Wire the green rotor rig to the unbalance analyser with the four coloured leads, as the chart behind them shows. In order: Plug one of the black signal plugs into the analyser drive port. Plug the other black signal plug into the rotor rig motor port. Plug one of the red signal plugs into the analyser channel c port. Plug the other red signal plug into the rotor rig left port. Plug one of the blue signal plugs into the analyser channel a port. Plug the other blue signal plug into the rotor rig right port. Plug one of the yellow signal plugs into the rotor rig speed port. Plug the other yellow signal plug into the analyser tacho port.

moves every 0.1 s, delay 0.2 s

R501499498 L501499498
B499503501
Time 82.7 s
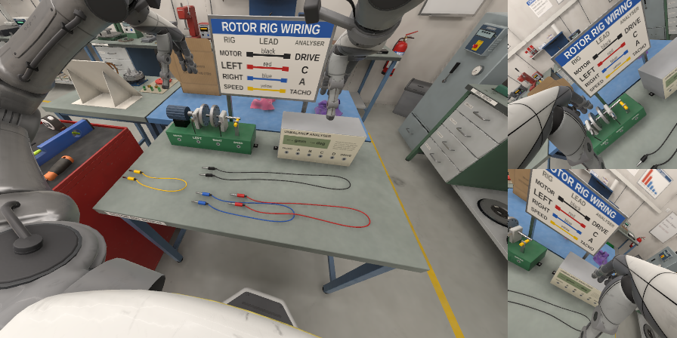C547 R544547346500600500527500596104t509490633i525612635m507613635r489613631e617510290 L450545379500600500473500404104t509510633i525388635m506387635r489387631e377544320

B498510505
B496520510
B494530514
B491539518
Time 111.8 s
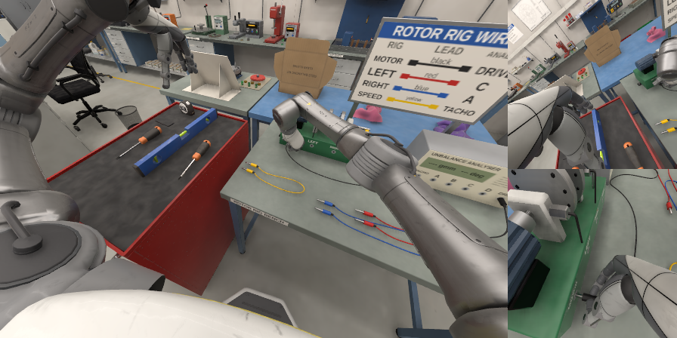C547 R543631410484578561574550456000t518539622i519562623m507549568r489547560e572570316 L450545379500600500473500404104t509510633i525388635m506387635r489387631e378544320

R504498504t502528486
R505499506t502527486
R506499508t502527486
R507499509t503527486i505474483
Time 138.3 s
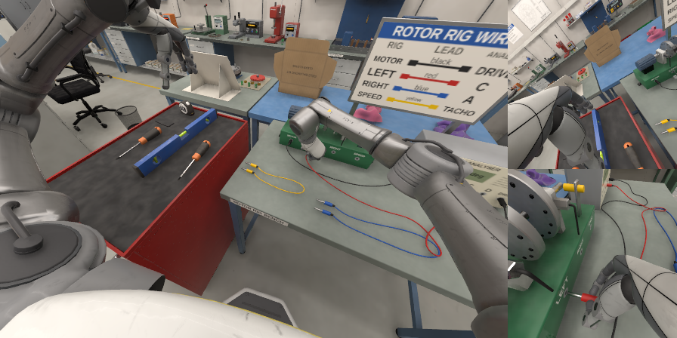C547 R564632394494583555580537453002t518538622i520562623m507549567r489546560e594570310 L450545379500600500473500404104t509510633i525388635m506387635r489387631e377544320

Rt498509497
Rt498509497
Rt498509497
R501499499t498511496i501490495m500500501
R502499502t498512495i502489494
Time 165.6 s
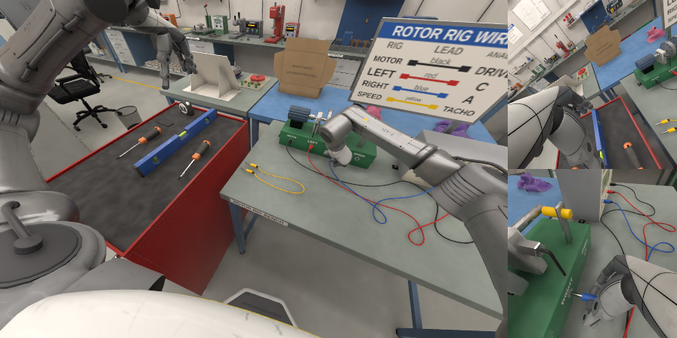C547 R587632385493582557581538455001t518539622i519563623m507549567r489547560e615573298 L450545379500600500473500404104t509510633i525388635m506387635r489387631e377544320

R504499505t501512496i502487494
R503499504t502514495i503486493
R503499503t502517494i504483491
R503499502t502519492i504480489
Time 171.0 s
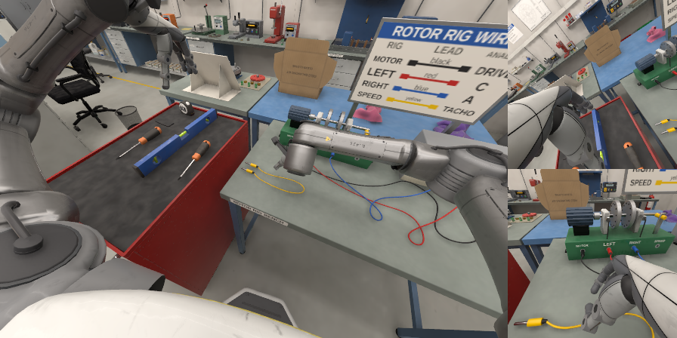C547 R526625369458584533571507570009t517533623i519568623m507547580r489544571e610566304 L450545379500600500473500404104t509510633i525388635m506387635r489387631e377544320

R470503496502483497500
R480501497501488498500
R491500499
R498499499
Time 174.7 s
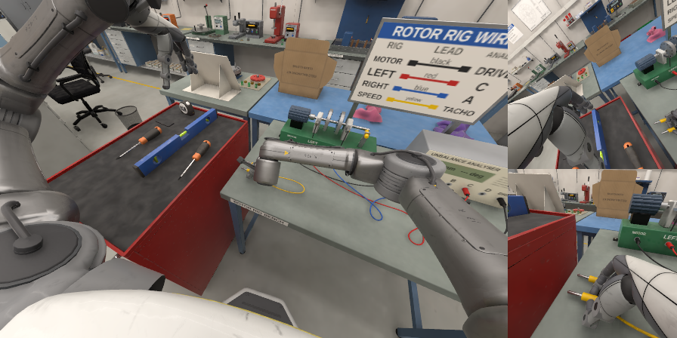C547 R498641373456587523546500589000t518539621i519562622m507547573r489545564e588575311 L450545379500600500473500404104t509510633i525388635m506387635r489387631e377544320

R530465493499516504500t500509497i501490495m500500497r500501498
R541464492498520505500t501512496i500488494m500501498r500501499
R551474491497522505500t501515494i502485492
R558487490497523505500t501517493i502483490
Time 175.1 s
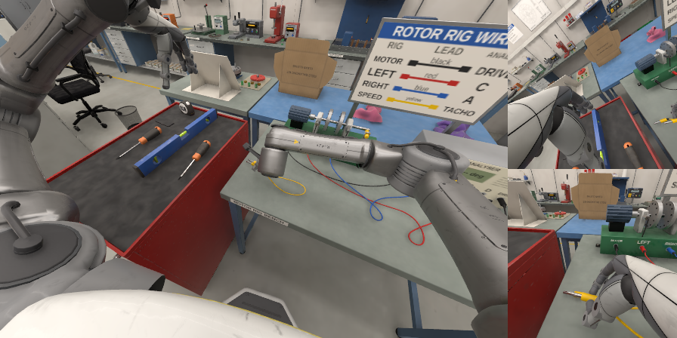C547 R507627372456585530563505577000t518538621i520562623m507547568r489546560e594569311 L450545379500600500473500404104t509510633i525388635m506387635r489387631e377544320

R561495490497523505500t501519492i502482489
R561499490497522505500t502520491i502481488
R561501489497522505500t502521491i501480488e533507477
R561501489497522505500t502521491
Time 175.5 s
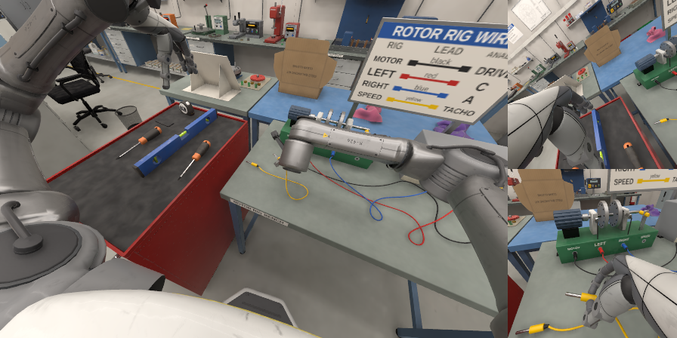C547 R529621369460583540582513555000t518538621i522561623m507548568r489546560e608567305 L450545379500600500473500404104t509510633i525388635m506387635r489387631e377544320

R562502490497522505500t502521492
R562502490497522505500t502521492
R562501490497522505500t502521491
R561501490497522505500t502521491
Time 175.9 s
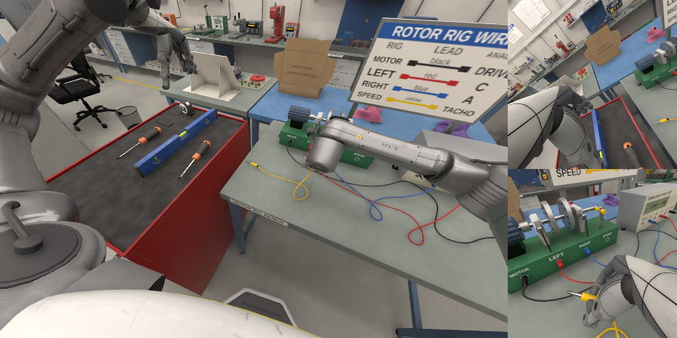C547 R555622365468582548594522526000t518539621i519561623m507548568r489546560e622568294 L450545379500600500473500404104t509510633i525388635m506387635r489387631e377544320

R560501490498521505500t502521491
R560501490498521505500t502521491
R554503494498520504500t501517493i503483491m500501499
R545505499498518504500t501512496i502488494
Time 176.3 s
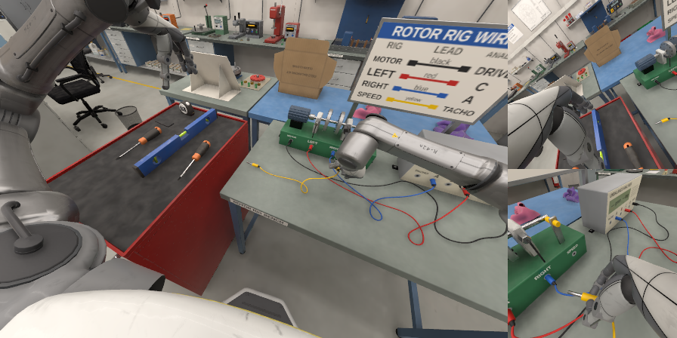C547 R585623361479581555594531490000t518539621i519562623m507548568r489546560e633568282 L450545379500600500473500404104t509510633i525388635m506387635r489387631e377544320

R533510507498516503500t501514495i502486493
R521514514498513503500t501517494i501483491
R513516517499510502500t502519492i503481489
R509514515499508501500t502521491i501479487
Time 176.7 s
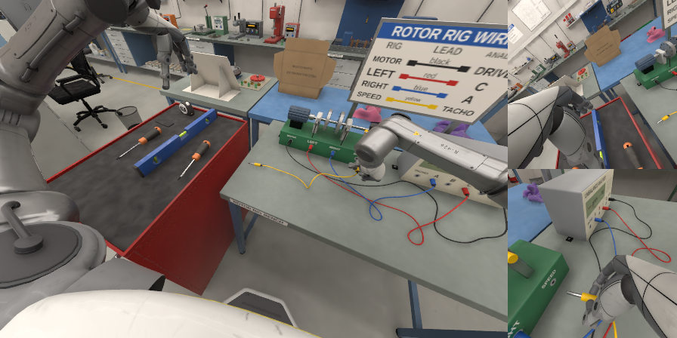C547 R603627363489582556586536465001t518539621i521562623m507549567r489547560e638568276 L450545379500600500473500404104t509510633i525388635m506387635r489387631e376544320

R504508508500505501500t502521490
R501502502t503521491
R500499499t502520492i502481489
Rt502515495i502486493
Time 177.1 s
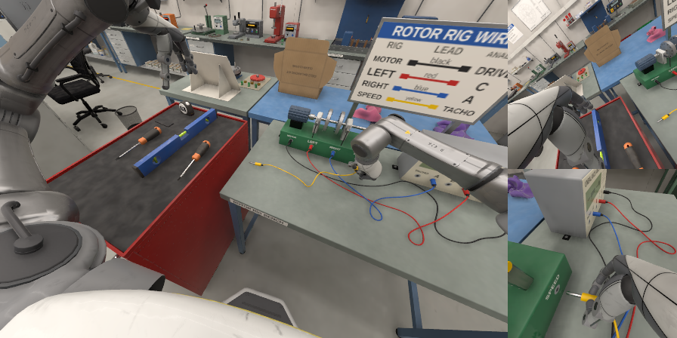C547 R607632368492583556581537456000t518539621i520561623m507549567r489547560e634571280 L450545379500600500473500404104t509510633i525388635m506387635r489387631e377544319

Rt501509497i500491496r500501499
Rt501509497
hold
Rr500499501
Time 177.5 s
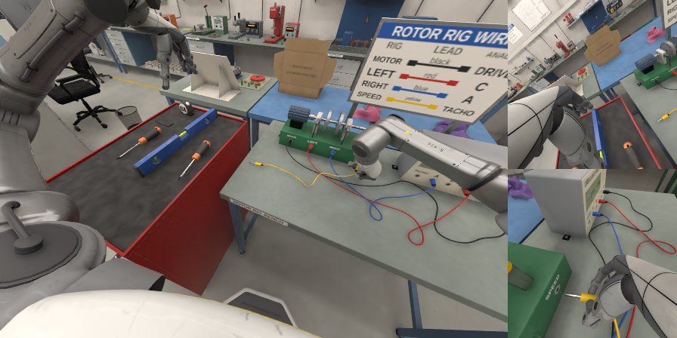C547 R607632368492583556582537456001t518538622i521562624m507549567r489547560e634572280 L450545379500600500473500404104t509510633i525388635m506387635r489387631e377544320

hold
R501499500
R502499503
R503499505
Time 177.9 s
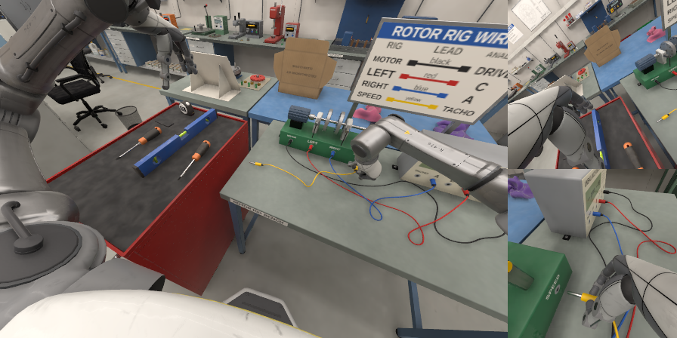C547 R607632369492582556582537456001t518538622i519562624m507549567r489546560e634572280 L450545379500600500473500404104t509510633i525388635m506387635r489387631e377544320

R503499506501501500500
R504499506
R504499505
R503499505
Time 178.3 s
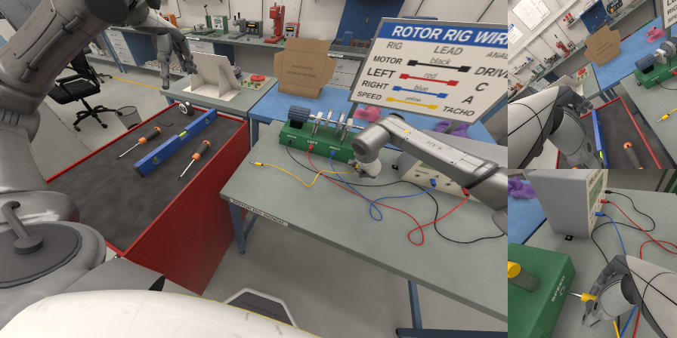C547 R608632371493582556581538455001t518538622i519562624m507549567r489546560e633572281 L450545379500600500473500404104t509510633i525388635m506387635r489387631e377544320

R503499505
R502499504
hold
R501499500
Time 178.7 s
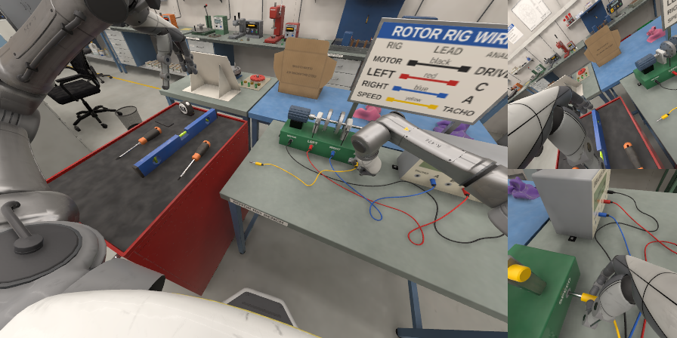C547 R609632374493582557581538455001t518538622i519562624m507549567r489546560e632571283 L450545379500600500473500404104t509510633i525388635m506387635r489387631e377544320

R501499499
hold
hold
hold
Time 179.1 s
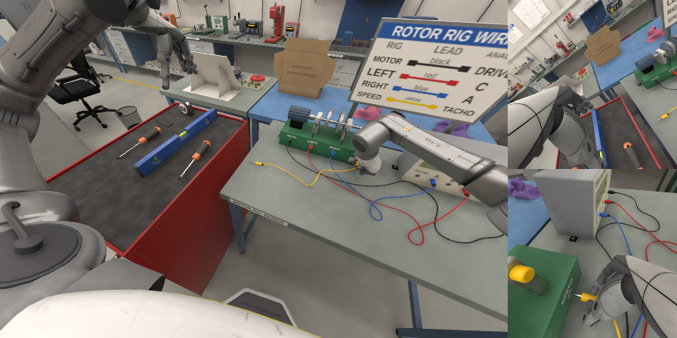C547 R609632375493582557581538455001t518538622i519562624m507549567r489546560e632571283 L450545379500600500473500404104t509510633i525388635m506387635r489387631e377544320

R502499502t501511496i502489494m500499501
R503499505t501512495i502488493
R503499505t501512495
R503499504t502514495i503486493
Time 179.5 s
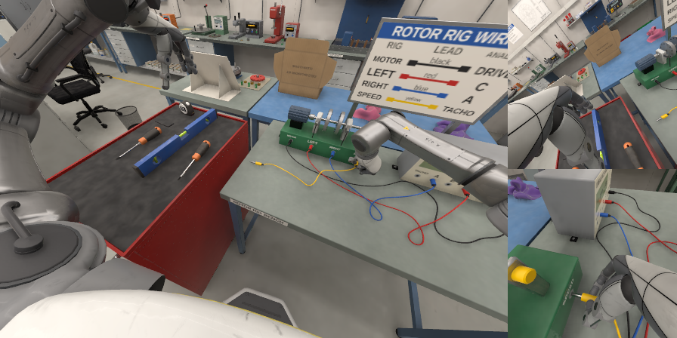C547 R610632375493582557581538455001t518538622i519562624m507549567r489546560e632571283 L450545379500600500473500404104t509510633i525388635m506387635r489387631e377544320

R503499503t501517494i503484491
R503499503t502519492i504481489
R502499503t502522491i502479487
R502499503t503524489i501477485
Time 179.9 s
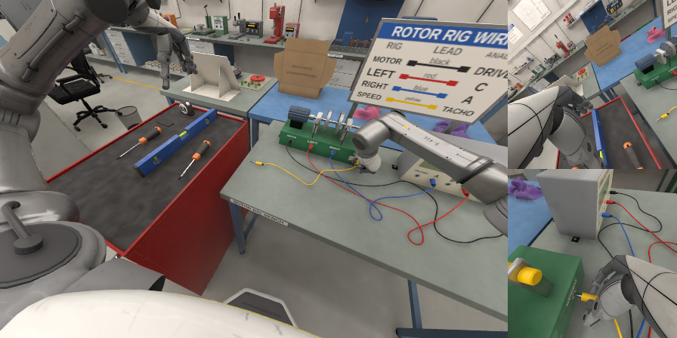C547 R611632377493582556581538455000t518539622i523562623m507548568r489546560e631571284 L450545379500600500473500404104t509510633i525388635m506387635r489387631e377544320

R502499502t503527486i504475483
R503499503t503527487
R504499505t503527487e495504505
R505499507t503527487i505476484
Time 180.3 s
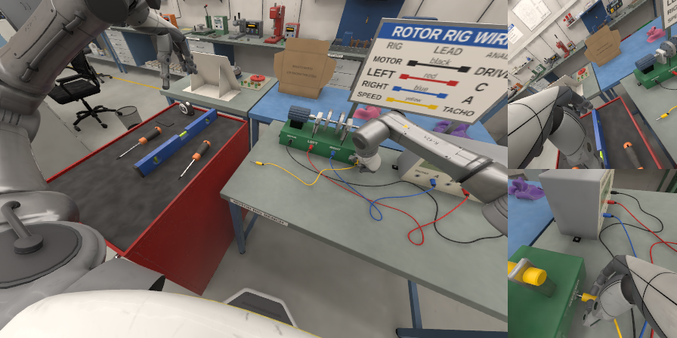C547 R611632378493582556581538455000t518539621i520561623m507548568r489546560e631571285 L450545379500600500473500404104t509510633i525388635m506387635r489387631e377544320

R505500508t503527487
R506499509t503527487
R506499509t503527487
R505499507t503527487
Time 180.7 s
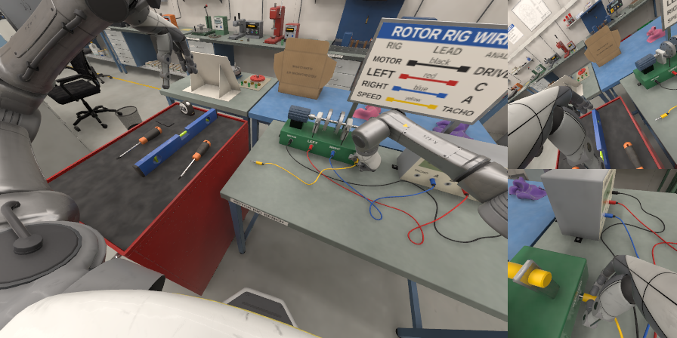C547 R612631380493582557581538456000t518539621i519561622m507548568r489546560e630572286 L450545379500600500473500404104t509510633i525388635m506387635r489387631e377544321

Rt503527487
Rt503527487
Rt503527487
Rt503527487
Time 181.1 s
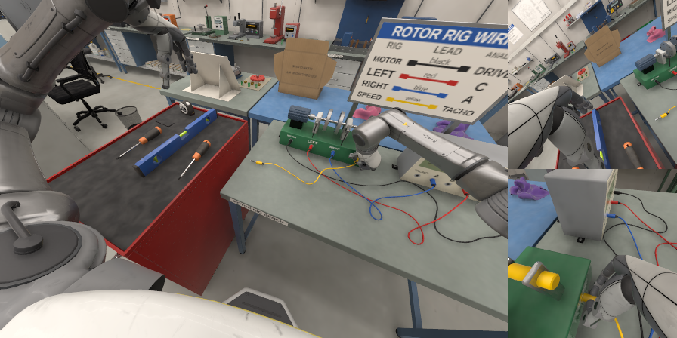C547 R613632381493582556581538456000t518539621i519561622m507548568r489546560e629572287 L450545379500600500473500404104t509510633i525388635m506387635r489387631e377544321

Rt503527487
R502499501t503527487
R501499499t503527487
R500499498t503527487
R500499497t503527487
R500499497t503527487
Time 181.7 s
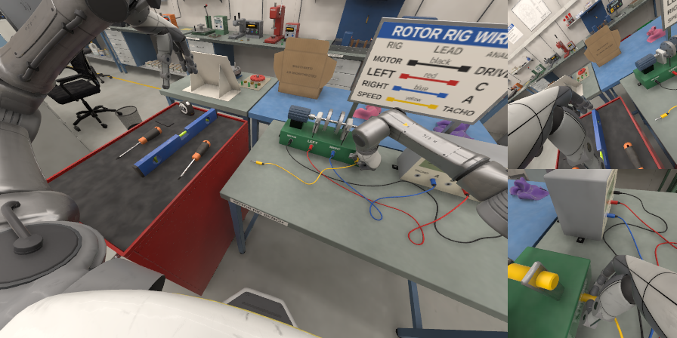C547 R612631381493582557581538456000t518539622i519561622m507548568r489546560e629572286 L450545379500600500473500404104t509510633i525388635m506387635r489387631e377544320

Rt503525488i505477485
Rt502520491i504482489m500501499r500501499
Rt501518493i503484491
Rt501515494i502486493
Rt500505498i500495498m500499500r500499501
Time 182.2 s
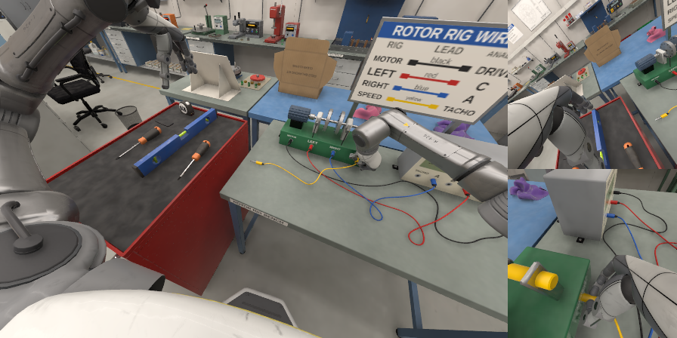C547 R612631380493582557581538456000t518539622i519561623m507549567r489547560e629571285 L450545379500600500473500404104t509510633i525388635m506387635r489387631e377544319

R500499499t500500499i501500500m500499501
R500499500t500499500i500501500
hold
Rt500499500i500500499
R500500498t500497500i500502499
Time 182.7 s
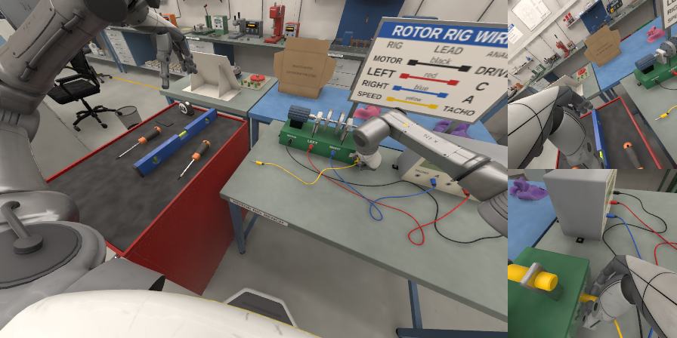C547 R612631380493582557581538455002t517537622i519562623m507548568r489546560e629571286 L450545379500600500473500404104t509510633i525388635m506387635r489387631e377544320

R499500497t500496499i500503499
R499497495t500498500
R500489491i499503500m500499503r500499503
R500481487500499500500i499502501m500499507r500499506
R497476482500496499500m500498508r500499506
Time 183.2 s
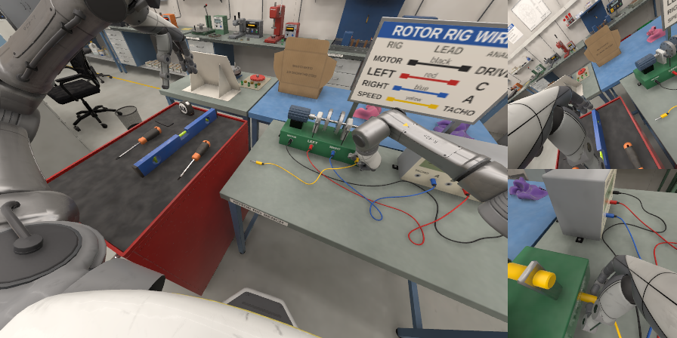C547 R612631379493582557581538455007t517533621i519566622m507548568r489546560e630571285 L450545379500600500473500404104t509510633i525388635m506387635r489387631e377544320

R491475478501491498500i500501501m500500507r500499506
R480476477502484496500t500499500m500500502r500499505
R469480479502478495500m500500502r500499504
R458490489502475495500m500500502
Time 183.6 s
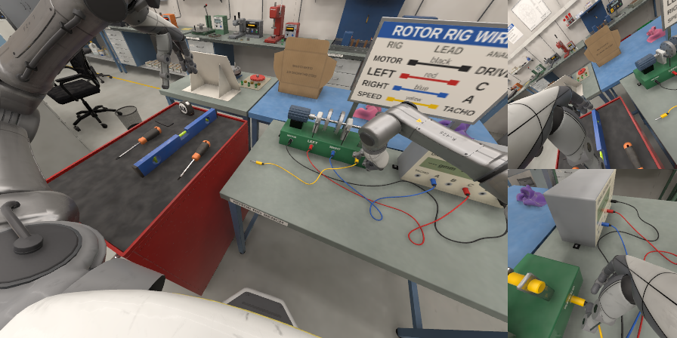C547 R610622372491582557585537462007t517534622i518568623m507546576r489545567e635566280 L450545379500600500473500404104t509510633i525388635m506387635r489387631e377544320

R452500501502474494500
R449504508503473494500m500501502
R448505510503473495500
R448505510503473495500
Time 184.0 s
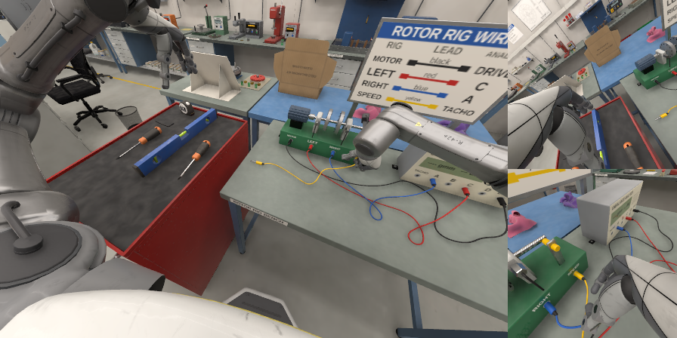C547 R592618368478581554595529495008t517533622i518568623m507546579r489544571e637564280 L450545379500600500473500404104t509510633i525388635m506387635r489387631e377544320

R449504509504473494500
R448504509504473494500
R448504510503473495500
R449505511503473495500
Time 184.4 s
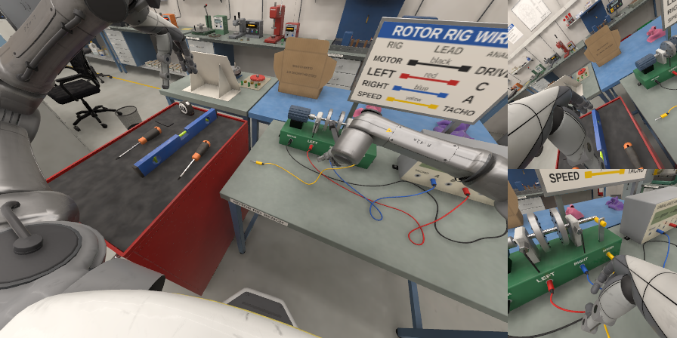C547 R569620372465582546592520535009t517533622i518568624m507547580r489544571e630565286 L450545379500600500473500404104t509510633i525388635m506387635r489387631e377544320

R449505511504473495500
R449505510504473495500
R449505510504474495500
R453503509504476495500e476504517
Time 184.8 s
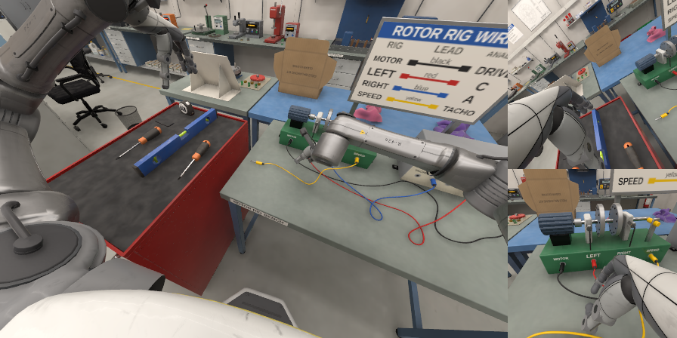C547 R546623377456583533571510569009t517533622i518568624m507547580r489544571e622566295 L450545379500600500473500404104t509510633i525388635m506387635r489387631e377544320

R460503508503479496500
R470501506502484497500
R480500504502489498500
R490500501
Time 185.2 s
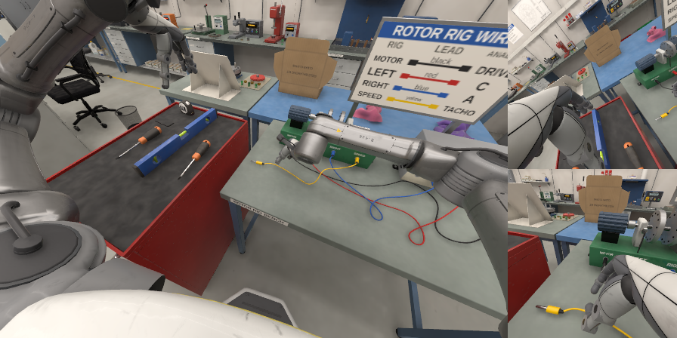C547 R525625381453586520543502590009t517533622i518568623m507547580r489544571e612566302 L450545379500600500473500404104t509510633i525388635m506387635r489387631e377544320

hold
hold
hold
R492506502
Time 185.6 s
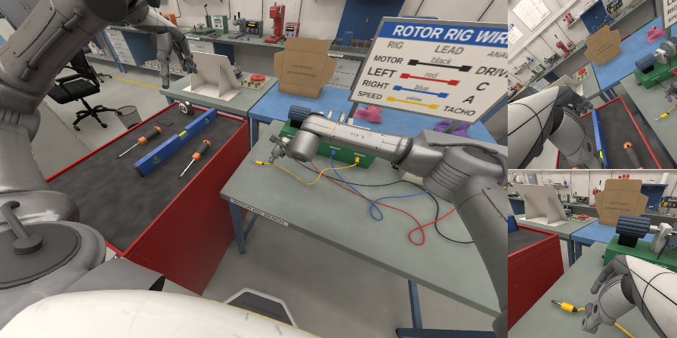C547 R520626382453587517534500594009t517533622i518568623m507547580r489544571e609566304 L450545379500600500473500404104t509510633i525388635m506387635r489387631e377544320

R483515505
R478520506
R479521506500501500500
R485519504
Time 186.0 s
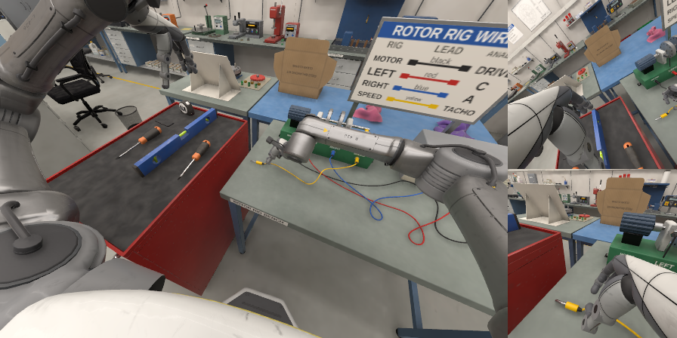C547 R516629383453587517534500594009t517533622i518568624m507547580r489544571e605568306 L450545379500600500473500404104t509510633i525388635m506387635r489387631e377544320

R492516502501501500500
R496514500
R498513499
R499508499
